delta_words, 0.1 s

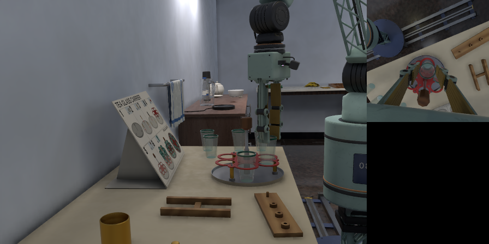R 253 211 1039, 0 100 0, -66 0 -75, 57. Camera 358, -1 16 99, 100 4 0

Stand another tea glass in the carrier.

R right 1 down 24 tipaway 0 close 4
